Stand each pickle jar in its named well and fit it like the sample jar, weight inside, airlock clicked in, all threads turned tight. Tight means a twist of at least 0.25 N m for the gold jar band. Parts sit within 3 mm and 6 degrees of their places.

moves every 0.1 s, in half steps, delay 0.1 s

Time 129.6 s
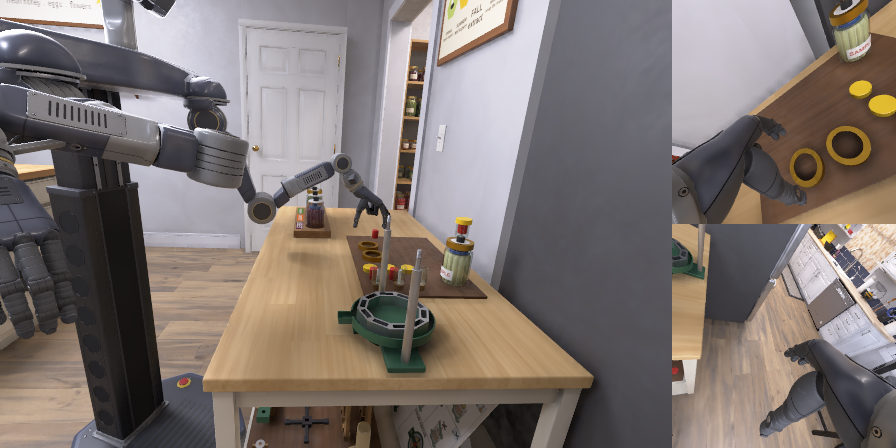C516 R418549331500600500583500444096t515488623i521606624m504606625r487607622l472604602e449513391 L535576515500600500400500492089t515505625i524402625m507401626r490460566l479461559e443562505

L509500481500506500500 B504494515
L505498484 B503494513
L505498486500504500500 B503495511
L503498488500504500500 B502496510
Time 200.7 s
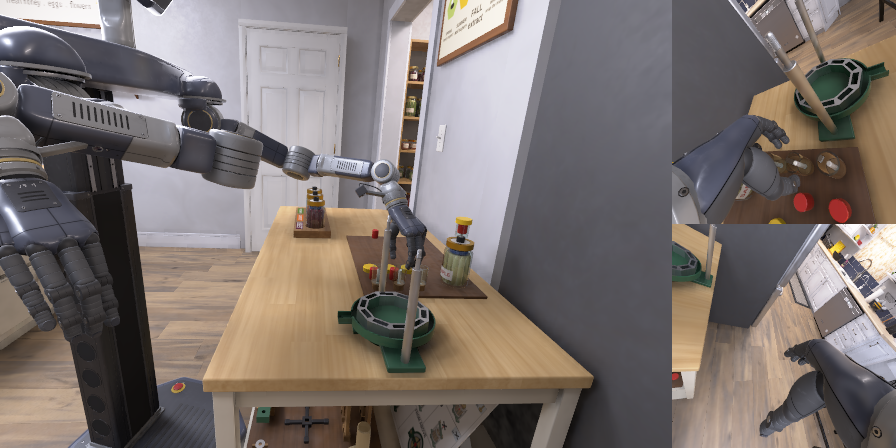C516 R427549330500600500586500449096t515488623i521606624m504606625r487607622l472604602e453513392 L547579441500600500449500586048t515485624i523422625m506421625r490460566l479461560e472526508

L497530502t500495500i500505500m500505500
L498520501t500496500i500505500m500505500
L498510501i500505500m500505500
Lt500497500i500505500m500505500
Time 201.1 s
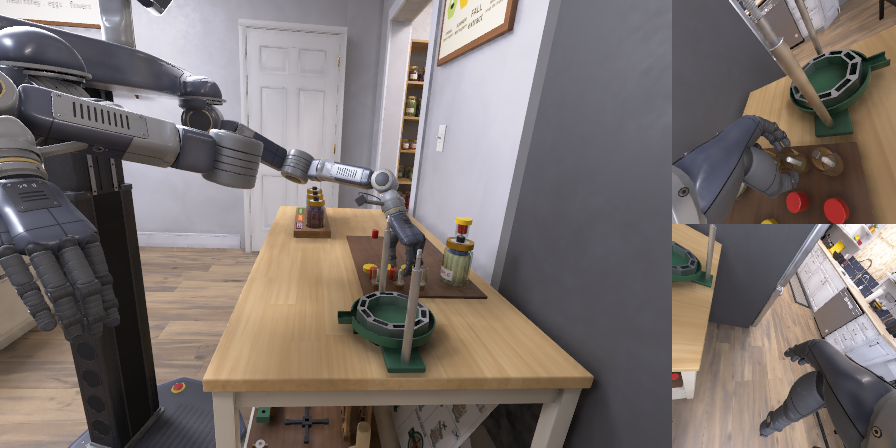C516 R427549330500600500586500449096t515488623i521606624m504606625r487607622l472604602e453513392 L547584441500600500449500586036t515479624i523429625m506428625r490460566l479461560e471528507

Lt500497500i500505500m500505500
Lt500497500i500505500m500505500
Lt500496500i500505500m500505500
Lt500499500i500501500m500501500
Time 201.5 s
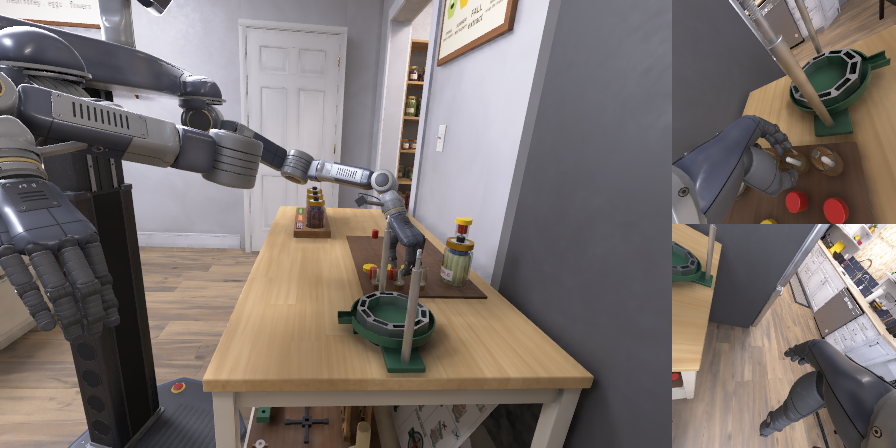C516 R427549330500600500586500449096t515488623i521606624m504606625r487607622l472604602e453513392 L547584441500600500449500586029t515478624i524433626m506433625r490460566l479461560e471528507

Lt501486497i499506498m500505498r500500499l500500499
L497496500t502473492i498512496m499511495r500500497l500500497
L497478500t504465487i498517494m499516493l501500497
L497456502r500500497
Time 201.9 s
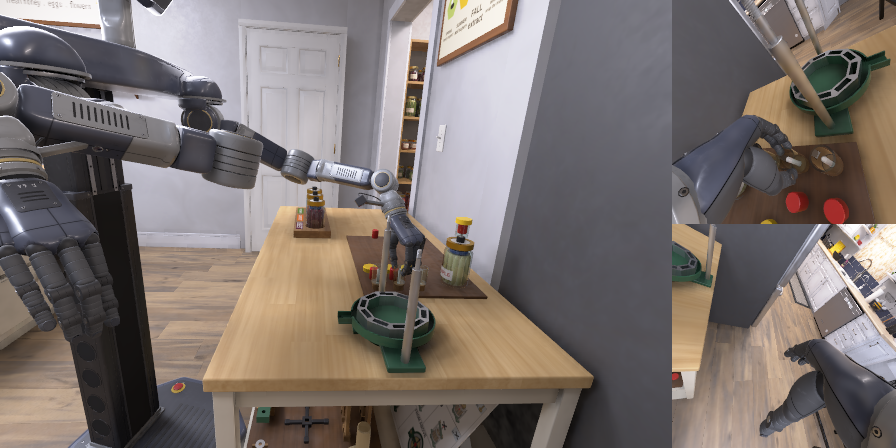C516 R427549330500600500586500449096t515488623i521606624m504606625r487607622l472604602e453513392 L547582441500600500449500586026t515475624i523434625m506434625r490460564l479461557e471528508

L496432508500498500500t504466487i498519493m500516493r500500497l501499498
L490414517500494500500l500500498
L483414540500482500500r500500497l500500498e495470554
L474428566500470500500i497519494r500500497l500500498e480476577
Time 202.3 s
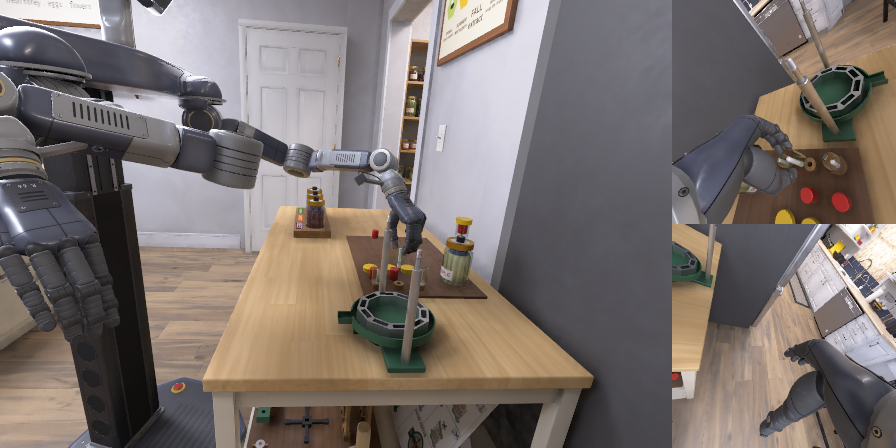C516 R427549330500600500586500449096t515488623i521606624m504606625r487607622l472604602e453513392 L545565446500600500443500583025t515475624i524434625m507435625r490460561l479460555e471522516

L466446585500464500500
L463460592500462500500r500499497l500499498
L463470595500460503500
L461478596500458503500e448500568
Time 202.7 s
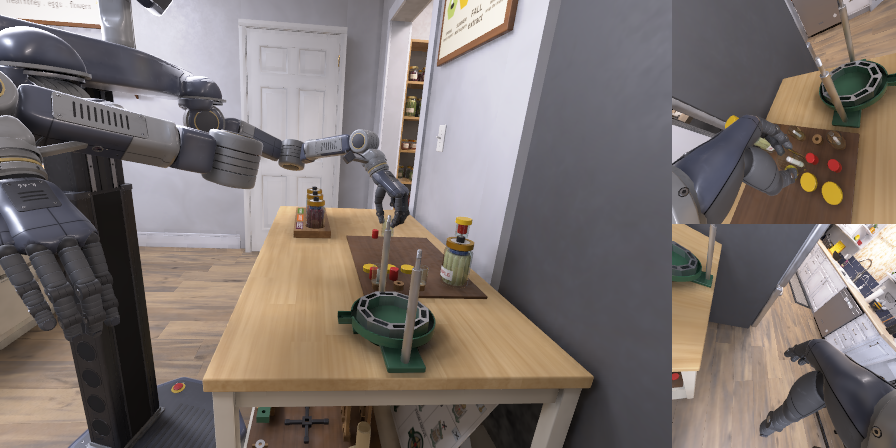C516 R427549330500600500586500449096t515488623i521606624m504606625r487607622l472604602e453513392 L538556466501600500422500563025t515475624i524434626m507435625r490459557l479459552e462521534

L461484599500458500500r499499499l500499499e445500563
L461486599500458500500e443502557
L461488599501456502500e444504549
L461490599501456502500r500498499e444504542
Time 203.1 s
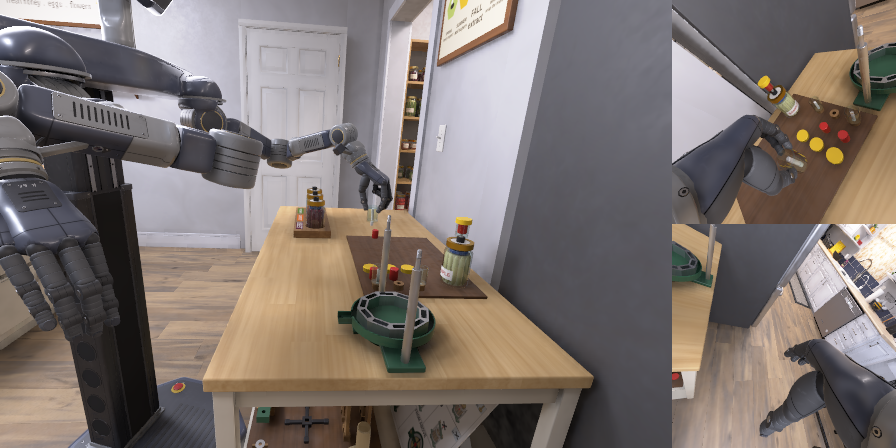C516 R427549330500600500586500449096t515488623i521606624m504606625r487607622l472604602e453514392 L530553488501600500406501533025t515475624i524434626m507435625r490458557l478458552e448522548

L462490597501458502500e443504537
L462490597501458502500e445502533
L462488597500458500500e444502529
L461488599500458500500e446500525
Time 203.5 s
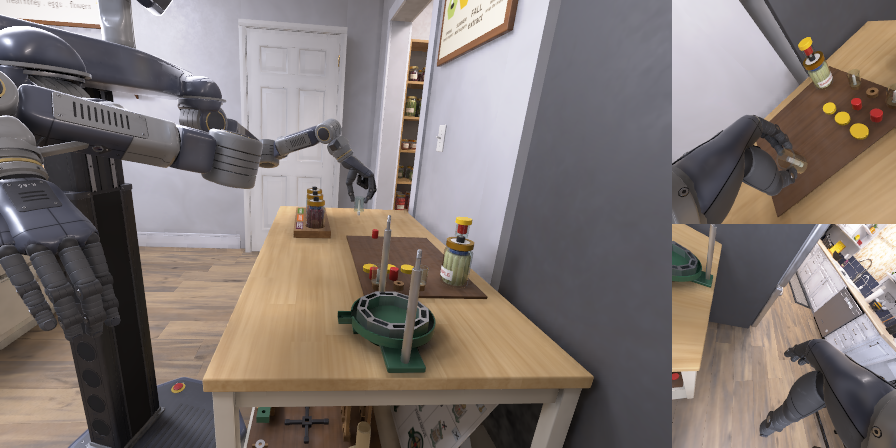C516 R427549330500600500586500449096t515488623i521606624m504606625r487607622l472604602e453513392 L521550510501600500400501501025t515475624i524434626m507435625r490457556l478458551e434523556

L461488599501456502500e449498522
L461488599501456502500e453498517
L464488599500458500500e453498514
L462490597500458500500e457498512
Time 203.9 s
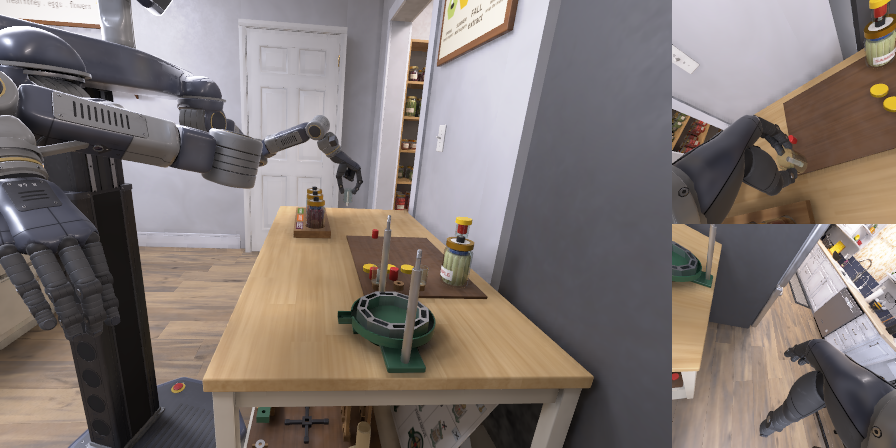C516 R427549330500600500586500449096t515488623i521606624m504606625r487607622l472604602e453513392 L513548533501600500405500468025t515475624i524434626m507435625r490457556l478458551e422523560

L461488599501458502500e463496510
L461488599501458502500e466494508
L461488599501456502500e469492508
L461488596500456500500e475492506
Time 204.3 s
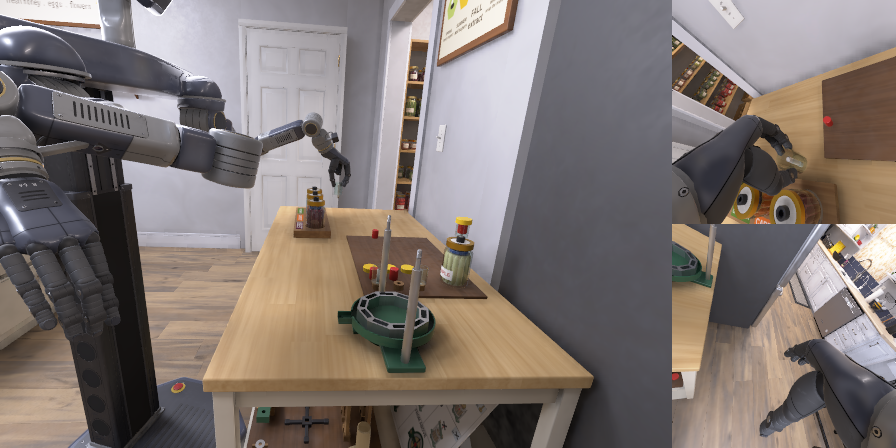C516 R427549330500600500586500449096t515488623i521606624m504606625r487607622l472604602e453513392 L505546555500600500421500438025t515475624i524434626m507435625r490457556l478458551e413522562

L461488596502458499500e476492505
L461488599501458502500t505466486l500500499e479488505
L461488599501456502500e486486505
L461488596502456499500e489486506
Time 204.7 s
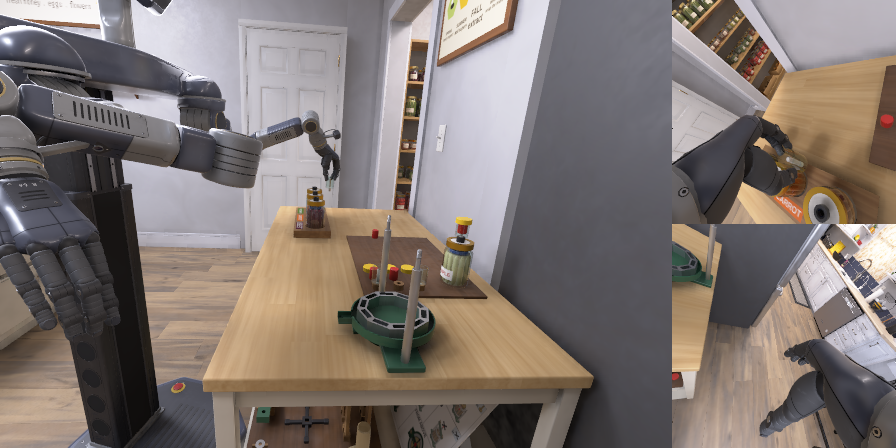C516 R427549330500600500586500449096t515488623i521606624m504606625r487607622l472604602e453513392 L497544578500600500446500416025t516474624i524434626m507435625r490457556l478458551e408520564

L462490597502458499500e494486505
L461492599500458500500e499482506
L460494597500456500500
L461498596501458502500
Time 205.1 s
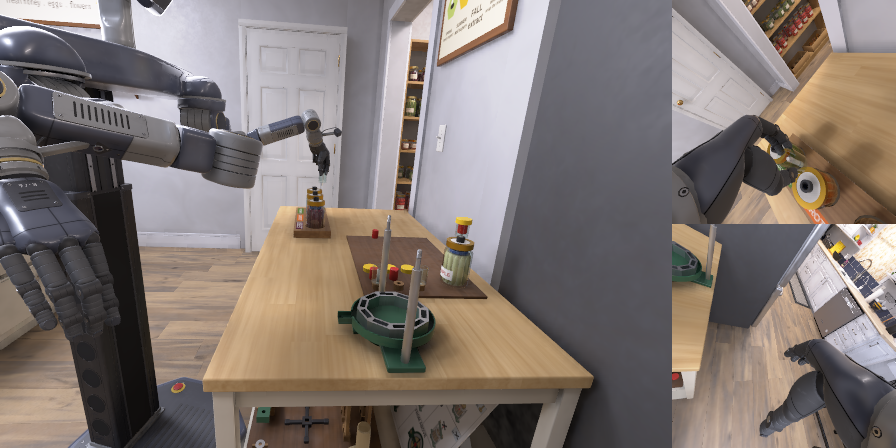C516 R427549330500600500586500449096t515488623i521606624m504606625r487607622l472604602e453514392 L488543600500600499477499403025t516474624i524434626m507434625r490457556l478458551e407517565

L465502591503460500500
L468510581502464499500
L478516554502476499500
L486518528503486500500e504498499
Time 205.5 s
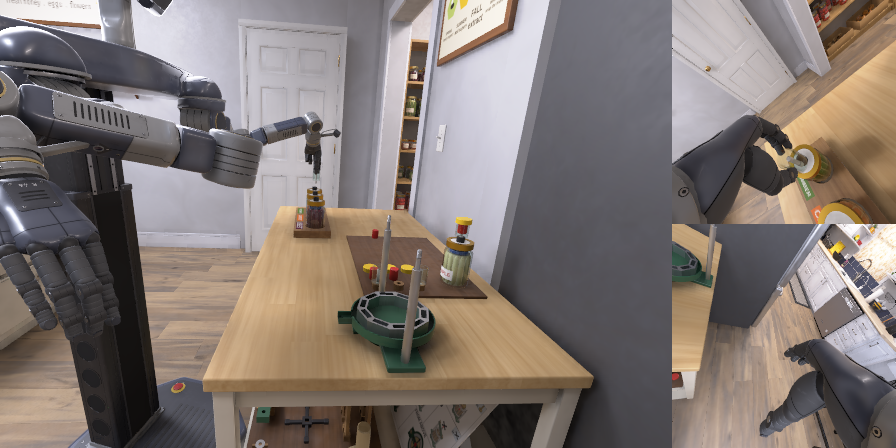C516 R428549330500600500586500449096t515488623i521606624m504606625r487607622l472604602e453514392 L482545617500600499503499400025t516474624i524434626m507435625r490457556l478458551e411515565

L493512510
hold
hold
hold
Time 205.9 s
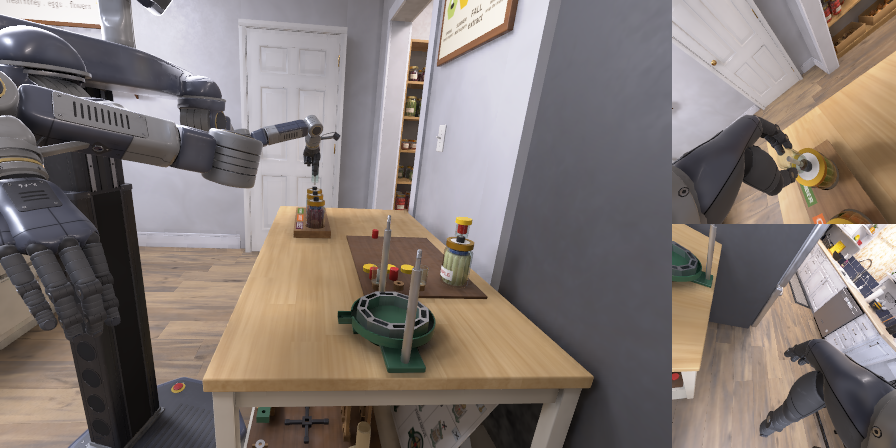C516 R427549330500600500586500449096t515488623i521606624m504606625r487607622l472604602e453513392 L481547619500600500505500400025t516474624i524434626m507435625r490457556l478458551e411515565

L497502500500500497500
L496506501498500494500
L494506499500500493500
L496508498499500496500
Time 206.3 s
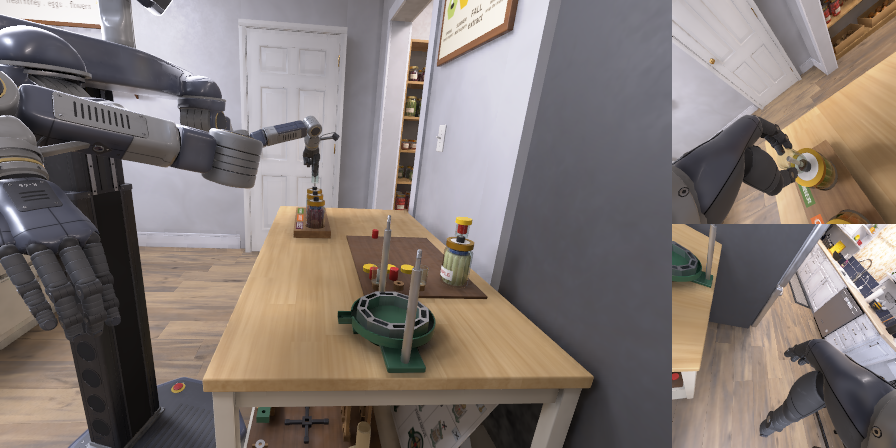C516 R427549330500600500586500449096t515488623i521606624m504606625r487607622l472604602e453513392 L481548619503600500506500400025t516474624i524434626m507435625r490457556l478458551e409517564

L497508500
L499508498
L498510497
L498510497
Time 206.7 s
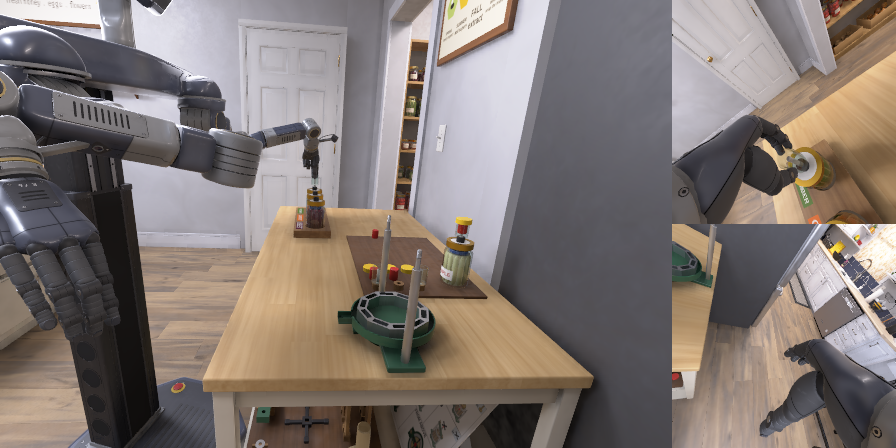C516 R428549330500600500586500449096t515488623i521606624m504606625r487607622l472604602e453513392 L481551619504600499505499400025t516474624i524434626m507435625r490457556l478458551e409518564

L497508500
L497508500
L499510498
L499514498
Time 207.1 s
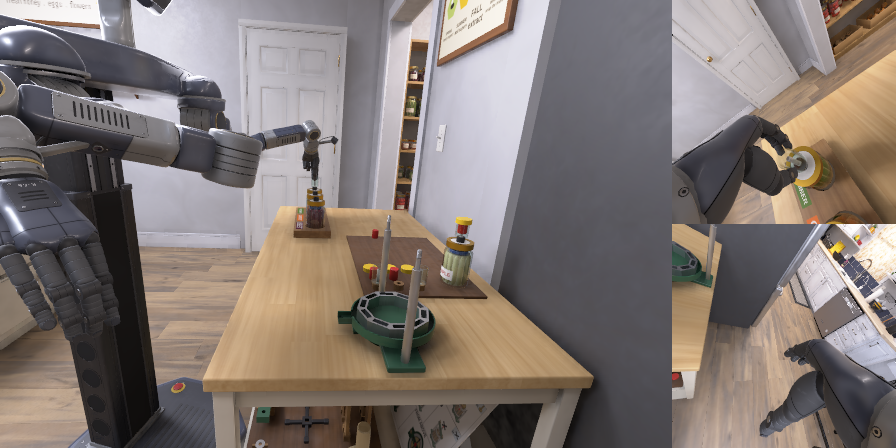C516 R427549330500600500586500449096t515488623i521606624m504606625r487607622l472604602e453513392 L481552619504600500505500400025t516474624i524434626m507435625r490457556l478458551e409519564

L499518498
L497522500
L497526500t504467487i497520493m498515495
L497528500
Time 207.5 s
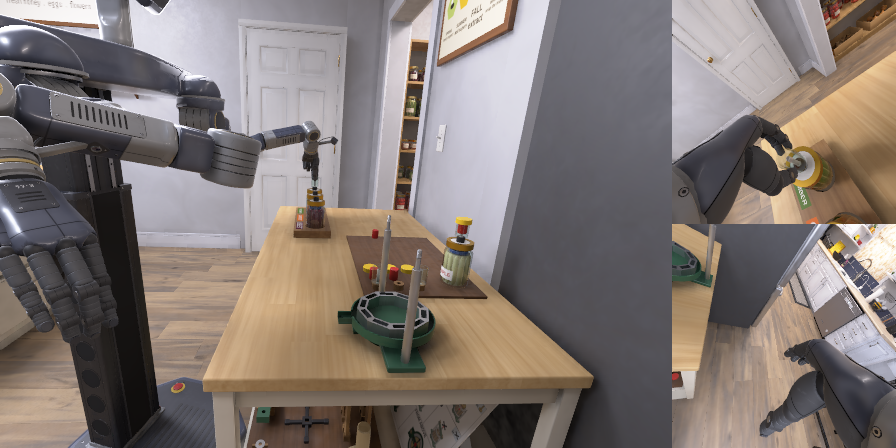C516 R427549330500600500586500449096t515488623i521606624m504606625r487607622l472604602e453513392 L481553619505600501505500400025t516475624i524434626m507435624r490457556l478458551e409520564

Lt503466487i497518494m499516494
hold
hold
L497512500t502475492i498513496m499511496
L497502500t500493498i500504499m499503499
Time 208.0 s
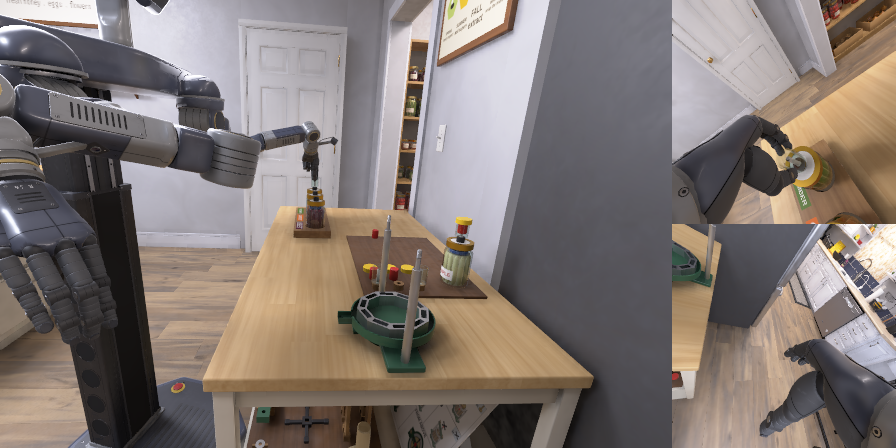C516 R427549330500600500586500449096t515488623i521606624m504606625r487607622l472604602e453513392 L481552619505600500505500400025t516475624i524434626m507435625r490457556l478458551e409520564

L497498500t500501500i500499500m500499500
L496496498t500502500i500498500m500498500
L498490497t500502500i500496500m500497500
L498480497t500503500i500495500m500496500e498486504
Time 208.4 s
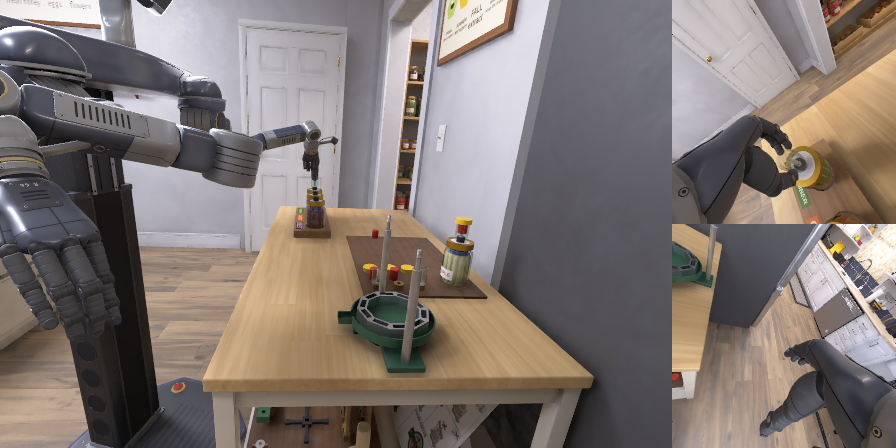C516 R428549330500600500586500449096t515488623i521606624m504606625r487607622l472604602e453513392 L481552619504600499506499400031t516478624i524431626m506433625r490457556l478458551e409519564

L498468497t500510500i500489500m500488500r500500503l500501501
L498458491500502500500t500508500r500502506l501502505
L508454464500510500500r500504505l501501504
L517458433500518500500t500501500r500502505l501501506
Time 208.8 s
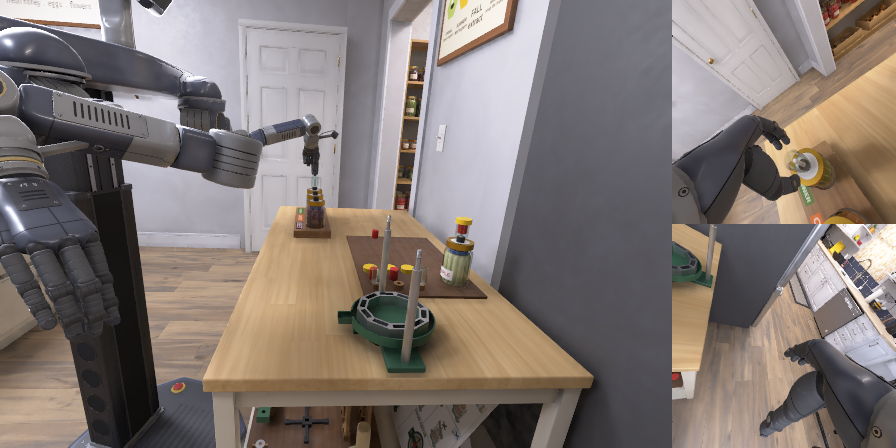C516 R427549330500600500586500449096t515488623i521606624m504606625r487607622l472604602e453514392 L482544616504600499502499400050t515486624i524421626m506421625r490459561l478460554e409516565

L522474412500524500500r500499503e492504499
L525494402500526500500r500499503l500501504e493510498
L526508397500528500500r500500502l500500502e499516496
L526514397498528501500e505520494
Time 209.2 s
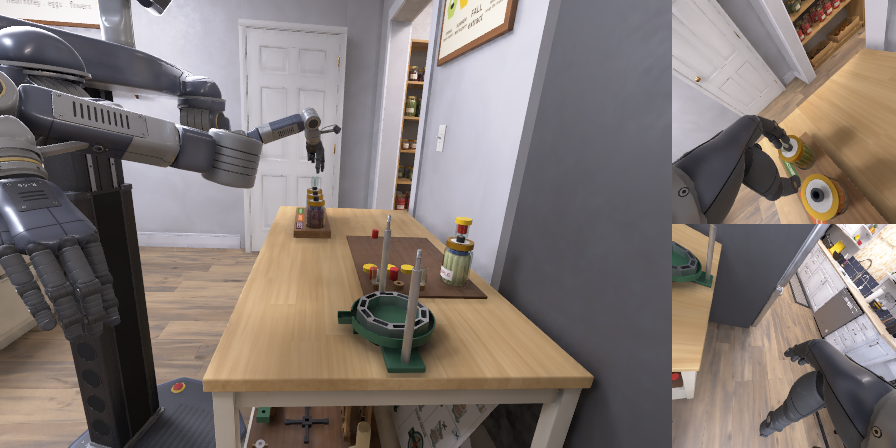C516 R427549330500600500586500449096t515488623i521606624m504606625r487607622l472604602e453513392 L488541595504600499482500402051t515486624i524421626m506421625r490459565l478461559e407518564

L527516398498528501500r500501501e512520493
L528518397500528500500e515518494
L527520398500528500500e520518493
L527520398498528501500e524516492
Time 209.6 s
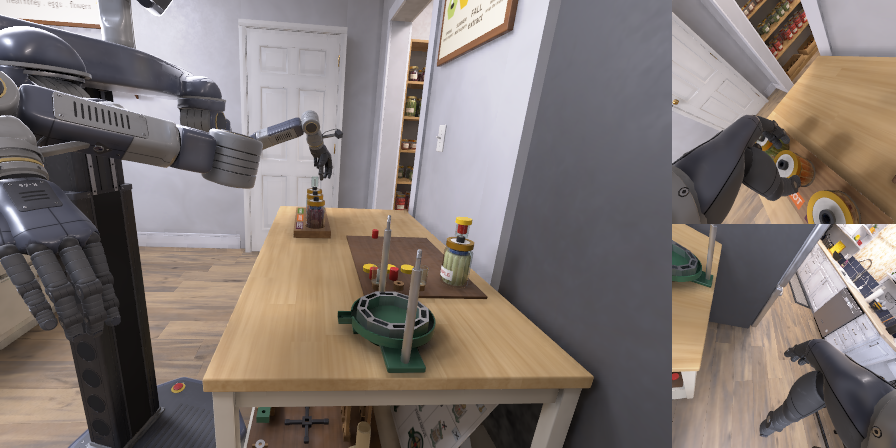C516 R427549330500600500586500449096t515488623i521606624m504606625r487607622l472604602e453514392 L495546572503600499462500408051t515486624i524421626m506421625r490460566l478461559e410522563

L528520400498528501500e528516491
L528520400500528500500e534514489
L525520399500526500500e537512490
L525520399500526500500e540512487
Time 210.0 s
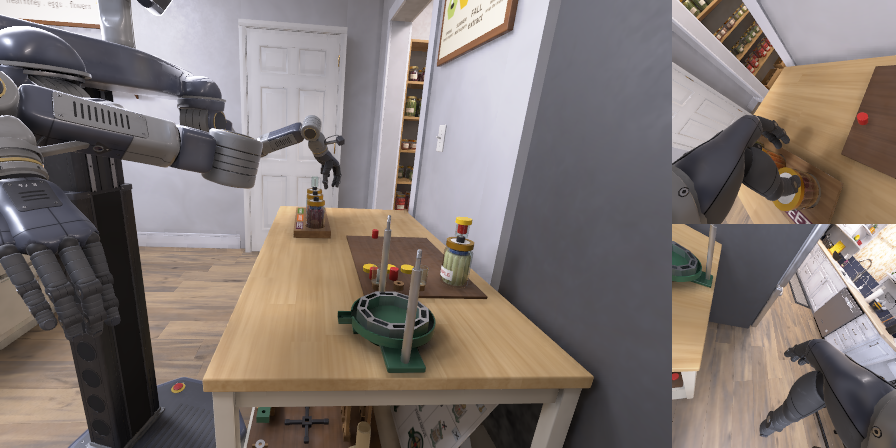C516 R427549330500600500586500449096t515488623i521606624m504606625r487607622l472604602e453514392 L501551550502600499443500418051t515486624i524421626m506421625r490460566l478461559e417525561

L527520398500528500500e547508486
L527518398500528500500
L527520398500528500500
L527520398500528500500
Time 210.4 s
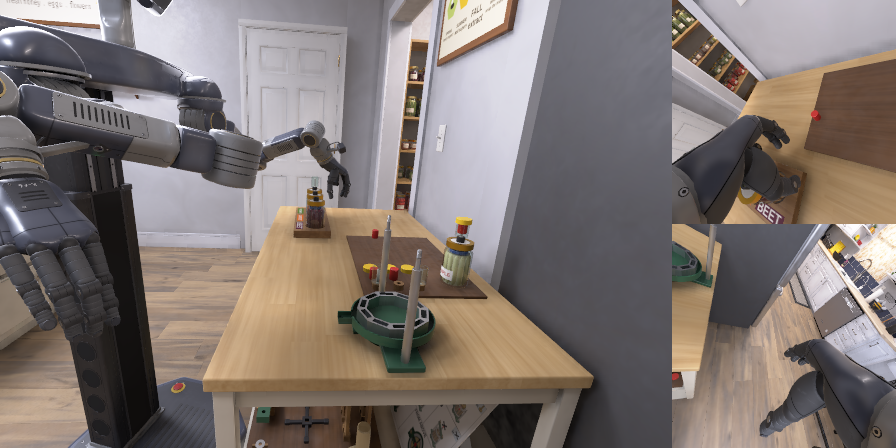C516 R427549330500600500586500449096t515488623i521606624m504606625r487607622l472604602e453514392 L508555527501600499427500432051t515486624i524421626m506421625r490460566l478461559e428528557

L525520399500528500500e555502474
L526520401500526500500e556500471
L526520401500526500500e558502467
L525520399500528500500e557504463
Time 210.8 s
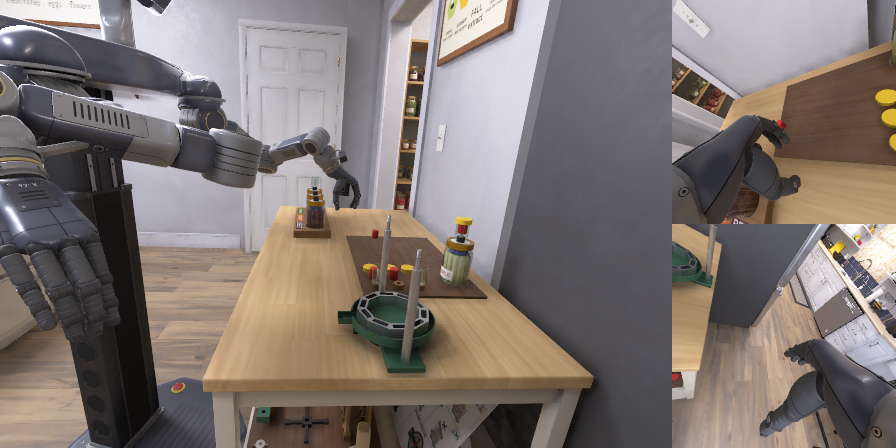C516 R427549330500600500586500449096t515488623i521606624m504606625r487607622l472604602e453513392 L514560505500600499414500448051t515486624i524421626m506421625r490460566l478461559e441528550

L527520398500528500500e556502458
L528520400500528500500e554502455
L525520399499528498500e552502452
L525520399499526498500e549500449
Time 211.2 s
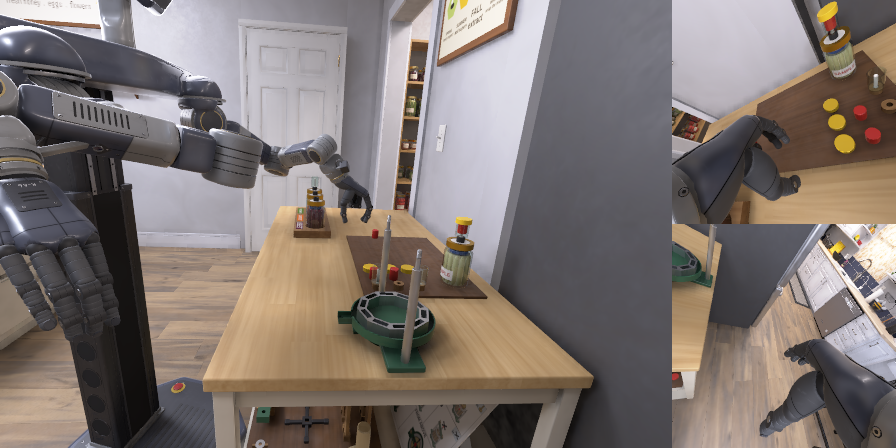C516 R427549330500600500586500449096t515488623i521606624m504606625r487607622l472604602e453514392 L520565482500600499405500468051t515486624i524421626m506421625r490460566l478461559e453528540

L526520401500526500500e548498444
L526520401500528500500e546498441
L526522401500528497500e542500439
L525522402500528497500e538498437
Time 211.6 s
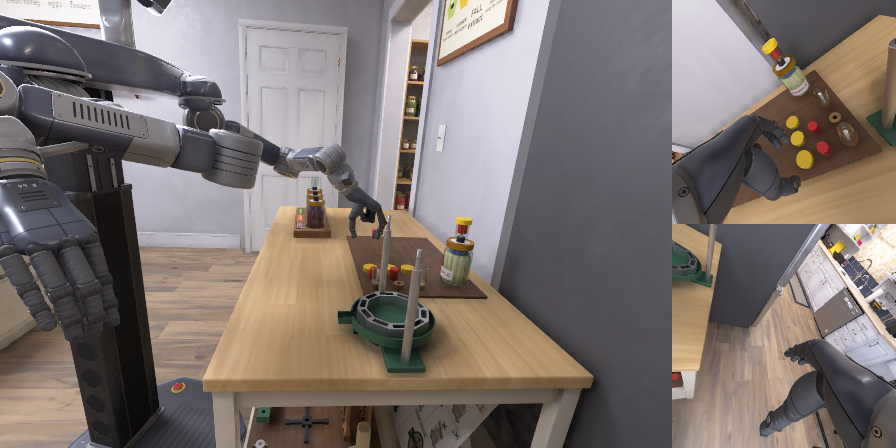C516 R427549330500600500586500449096t515488623i521606624m504606625r487607622l472604602e453514392 L527570460500600500401500489051t515486624i524421626m506421625r490460566l478461559e463528527

L524524408499526498500e532498439
L522524419499522498500e526498441
L514520442499516498500
L509516466499510498500
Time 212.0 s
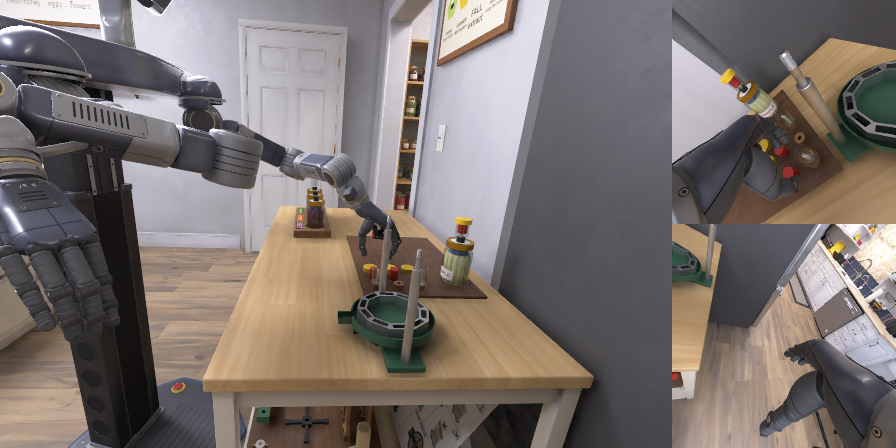C516 R427549330500600500586500449096t515488623i521606624m504606625r487607622l472604602e453513392 L532576442500600500400500506051t515486624i524421626m506421625r490460566l478461559e469527515

L504510485
hold
hold
hold
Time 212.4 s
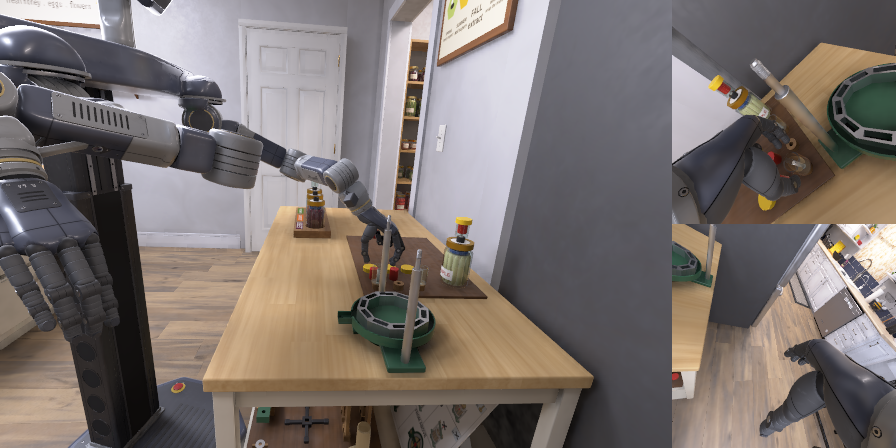C516 R427549330500600500586500449096t515488623i521606624m504606625r487607622l472604602e453513392 L532577440500600500400500508051t515486624i524421626m506421625r490460566l478461559e470528513

hold
hold
L498498504
hold
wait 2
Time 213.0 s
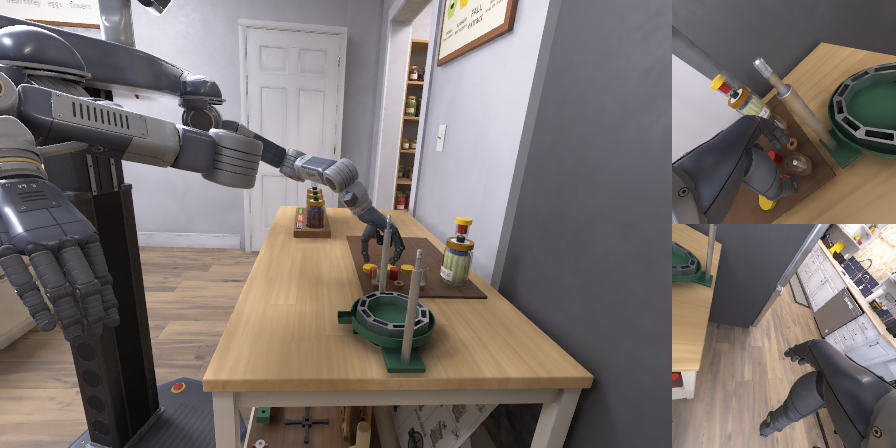C516 R427549330500600500586500449096t515488623i521606624m504606625r487607622l472604602e453513392 L532577441500600500400500508051t515486624i524421626m506421625r490460566l478461559e469528514

L498516501t500495501i499505500m500504501
L498532501
L498530501t500495500i500506500m500505500
L499520498t499495500i500506500m500506500
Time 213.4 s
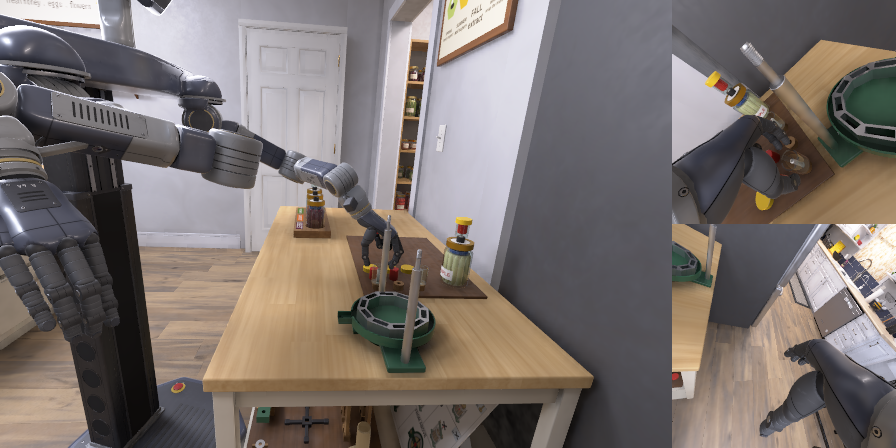C516 R427549330500600500586500449096t515488623i521606624m504606625r487607622l472604602e453513392 L532582441500600500400500507043t516482625i523425626m506424626r490460566l478461559e468531513

L497510500t499495500i500506500m500506500
Li500506500m500505500
L498498501t500495500i500506500m500505500
Lt500495500i500506500m500505500
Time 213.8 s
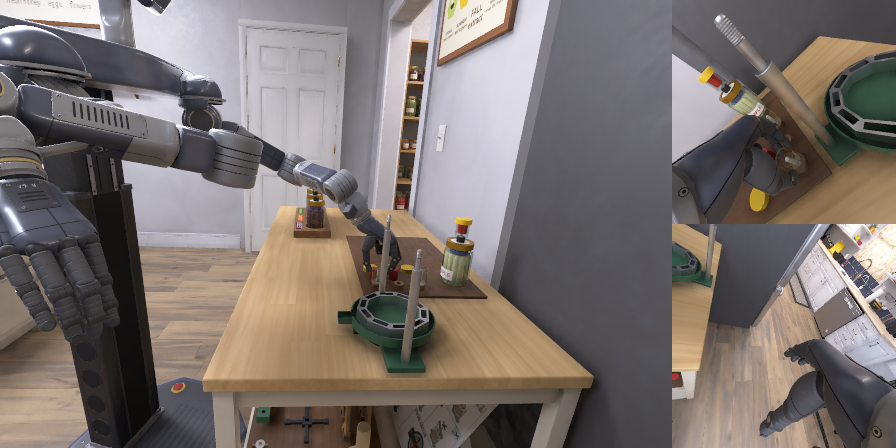C516 R427549330500600500586500449096t515488623i521606624m504606625r487607622l472604602e453513392 L532584441500600500400500508031t515477625i524432626m506431625r490460566l478461559e468531513

Lt500499500i500501500m500505500
Lt501492498i499505499m500503499
Lt502478493i498511496m500508496r500500498l501500498
L497496500t504465487i498517494m499514493r500500497
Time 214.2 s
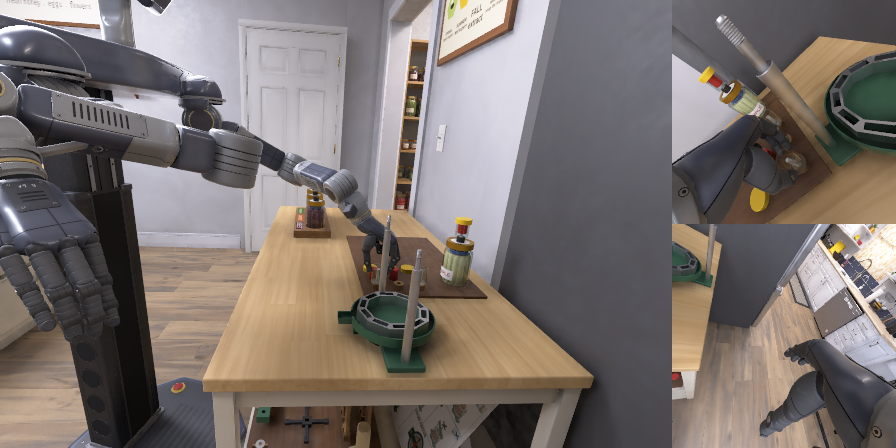C516 R427549330500600500586500449096t515488623i521606624m504606625r487607622l472604602e453513392 L532584441500600500400500508028t515476625i524434626m506434626r490460566l478461559e468531513

L497478500t504464486i498519493m499516493l501500497
L498458504r500500497e511478504
L493440520500494500500m500516493r500500497l500500498e507474517
L484430539500488500500l500500498e501474529
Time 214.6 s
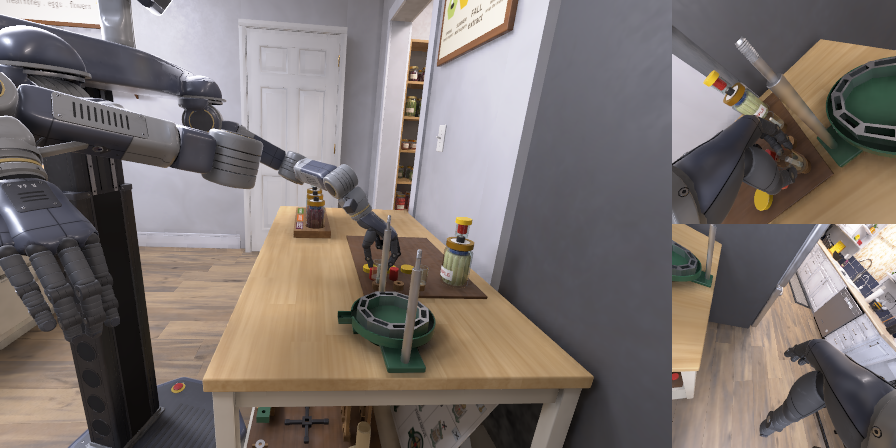C516 R427549330500600500586500449096t515488623i521606624m504606625r487607622l472604602e453513392 L532578441500600500400500507025t515474624i525434625m506434625r490460562l479461556e469528515

L476438565500482500500r500500497l500500498e490482544
L470454587500474500500e479492555
L468464598501470502500r500499497l500499498e471498559
L466470599501470502500e466500558
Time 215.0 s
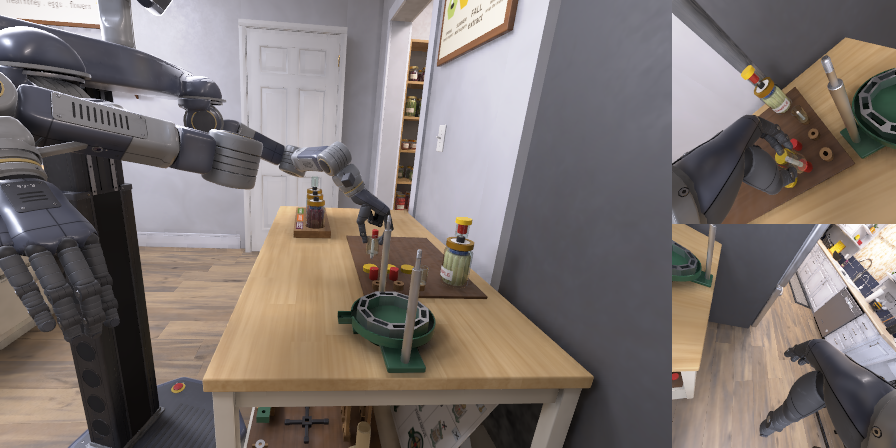C516 R427549330500600500586500449096t515488623i521606624m504606625r487607622l472604602e453514392 L527566457501600500400501491025t515474624i525434625m506434625r490460559l479461554e465525527

L466474599501470502500e463500555
L465474601501470502500i496519493r500499499l500499498e459500555
L465476601500470500500e456500552
L465476601500468500500e454500549
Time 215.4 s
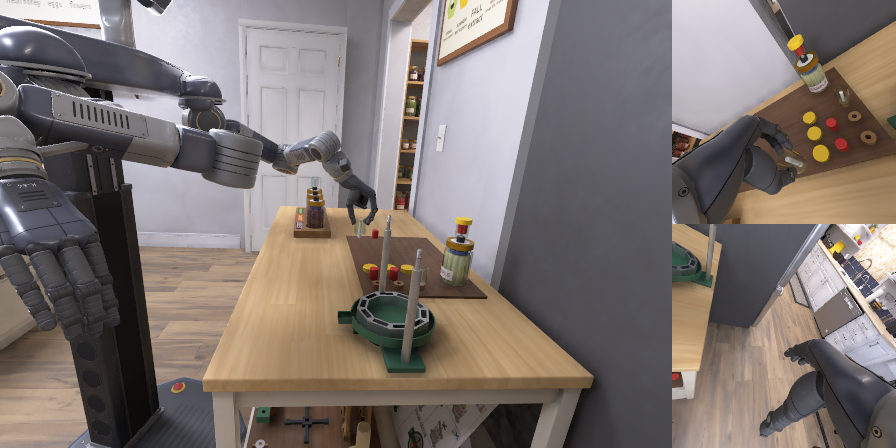C516 R427549330500600500586500449096t515488623i521606624m504606625r487607622l472604602e453514392 L520560479501600500405501468025t515474624i525434625m506434625r490459557l478459552e455526540

L465476601501468502500r499499499e453498544
L466476599501470502500e450498544
L465478598501470502500e450498540
L464476599500470500500e447496536
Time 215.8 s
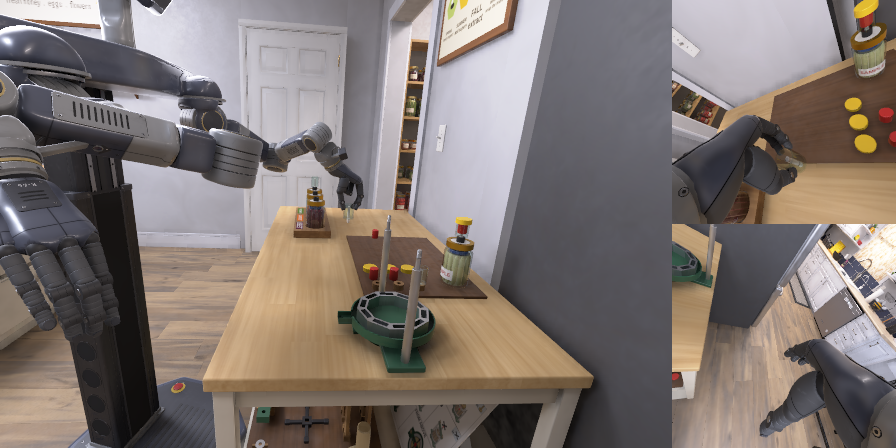C516 R427549330500600500586500449096t515488623i521606624m504606625r487607622l472604602e453513392 L512555502501600500415500447025t515474624i525434625m506434625r490458556l478459551e443525550

L466476599500470500500e448494534
L466476599501470502500e450494530
L465476598501470502500e450492527
L465476598500470500500e451492524
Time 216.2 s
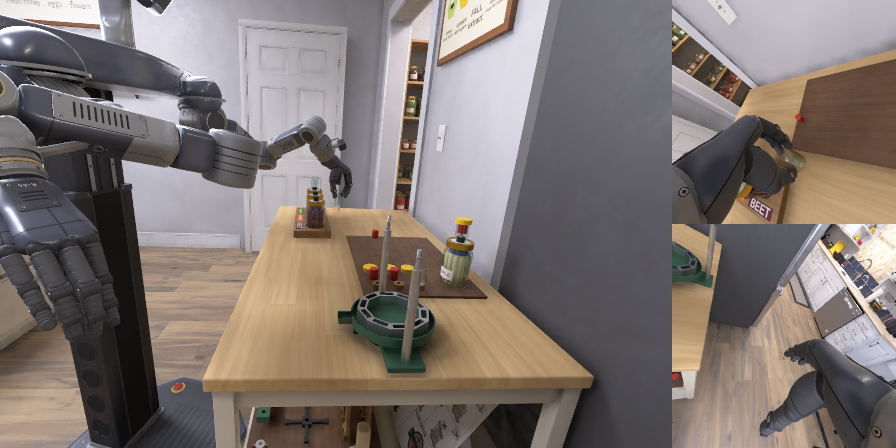C516 R427549330500600500586500449096t515488623i521606624m504606625r487607622l472604602e453513392 L505550524500600500430500429025t515474624i525434625m506434625r490458556l478459551e431524557

L465476598500470500500e453492520
L465476598501470502500e456490518
L465476598501470502500e459488515
L465476598502470499500e460488513
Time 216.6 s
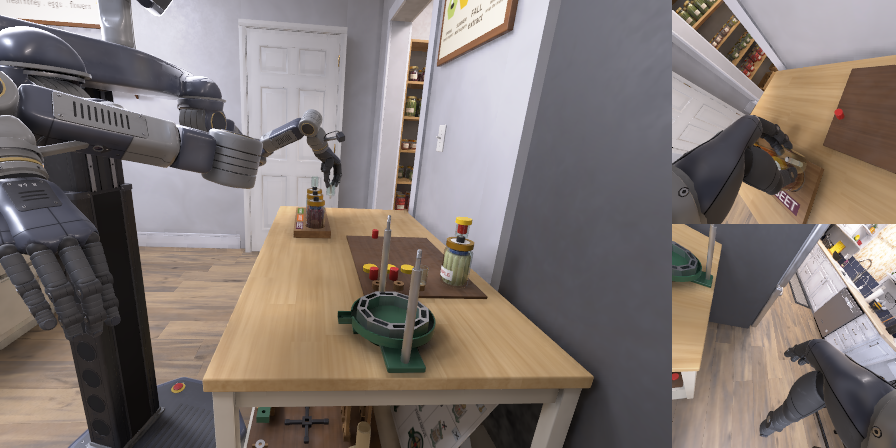C516 R427549330500600500586500449096t515488623i521606624m504606625r487607622l472604602e453513392 L498545546500600500449500414025t515474624i525434625m506434625r490458556l478459551e420522561

L465478598502468499500e460490513
L464482599500468500500e467486509
L464488599500470500500e470488507
L465494598502470499500e472492506
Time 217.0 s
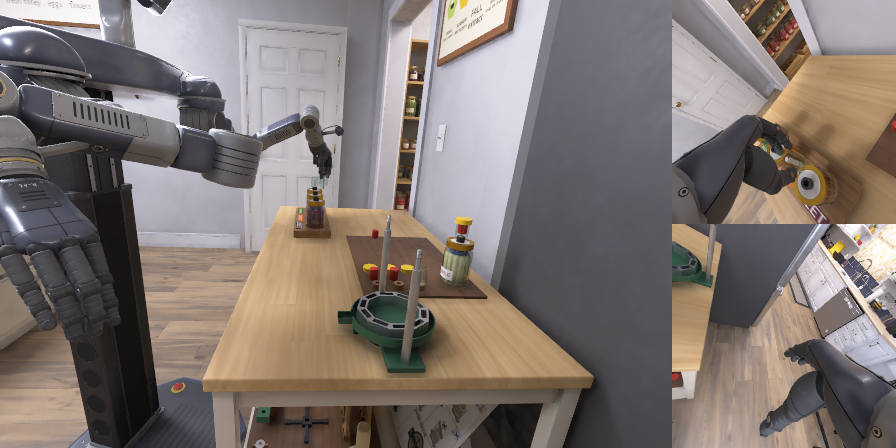C516 R427549330500600500586500449096t515488623i521606624m504606625r487607622l472604602e453513392 L490541569500600499471499404025t515474624i525434625m506434625r490458556l478459551e412520563

L468508591503472500500e480498503
L473520577501476502500e483504500
L481530549500484500500
L490530520
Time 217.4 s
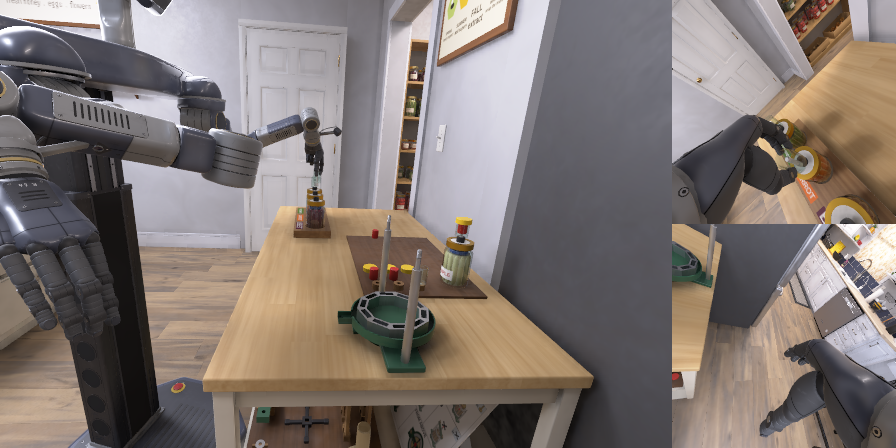C516 R427549330500600500586500449096t515488623i521606624m504606625r487607622l472604602e453513392 L484544588500600499490499401025t515474624i525434625m506434625r490458556l478459551e407521563

L495518504502498499500
hold
hold
hold
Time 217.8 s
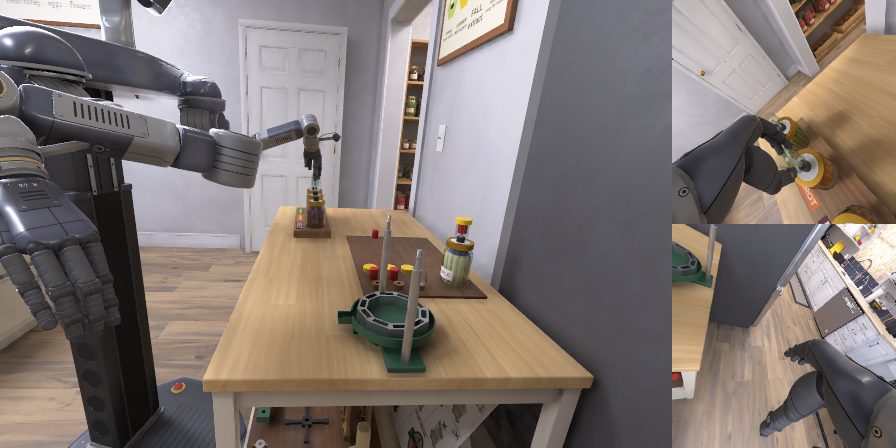C516 R427549330500600500586500449096t515488623i521606624m504606625r487607622l472604602e453513392 L484547589500600500492500400025t515474624i525434625m506434625r490458556l478459551e407522563

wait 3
L498496497
hold
L498498497
hold
hold
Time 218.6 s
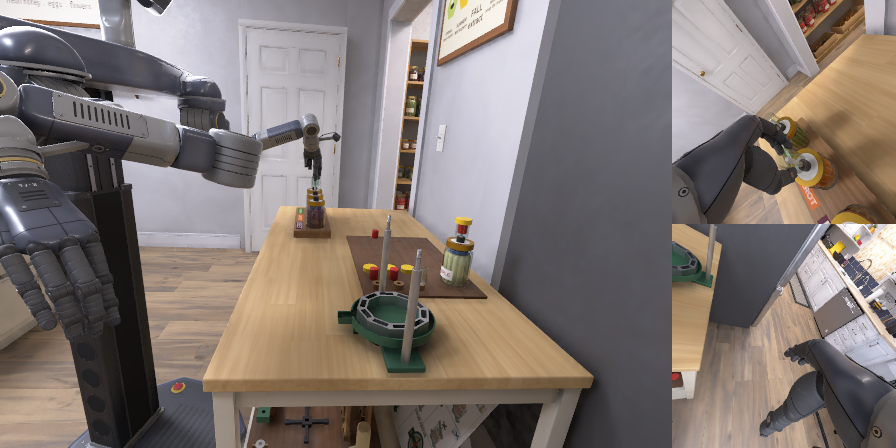C516 R427549330500600500586500449096t515488623i521606624m504606625r487607622l472604602e453513392 L484547589500600500492500400025t515474624i525434625m506434625r490458556l478459551e407522563

L497500500
L497504500
L497508500
L499510498
L499508498
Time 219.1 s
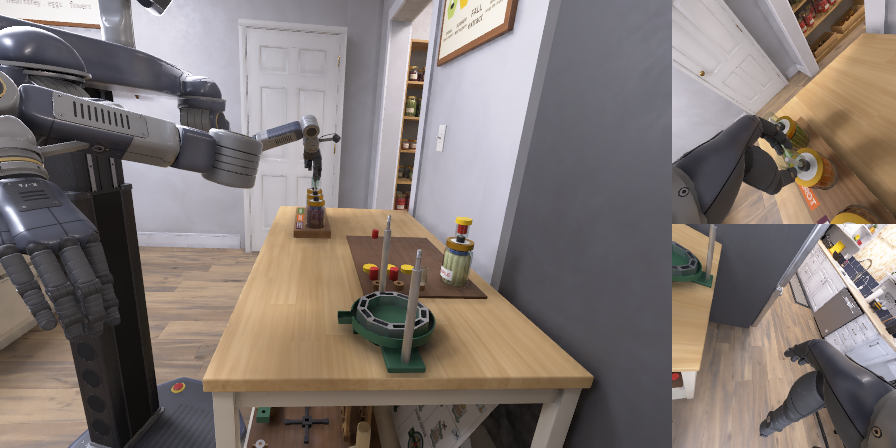C516 R427549330500600500586500449096t515488623i521606624m504606625r487607622l472604602e453513392 L484549589500600500492500400025t515474624i525434625m506434625r490458556l478459551e407524563

L497508500
L497508500
L497508500
L499510498
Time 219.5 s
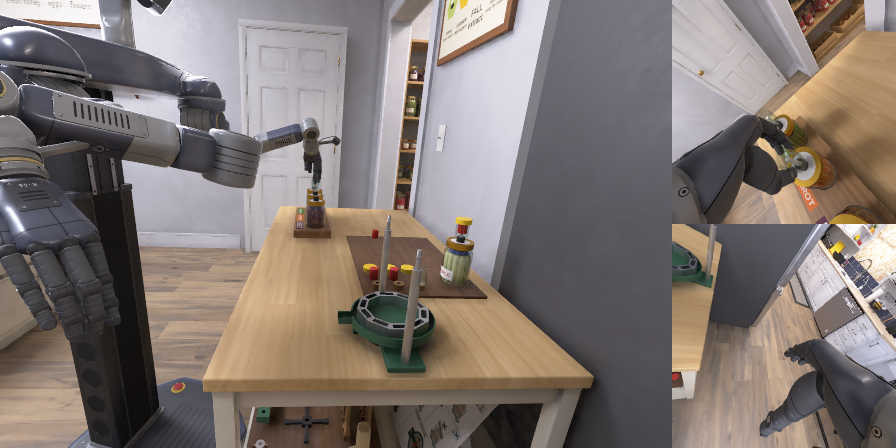C516 R427549330500600500586500449096t515488623i521606624m504606625r487607622l472604602e453513392 L484551589500600500492500400025t515474624i525434625m506434625r490458556l478459551e406525562

L498510497
L498510497
L499514498
L499518498
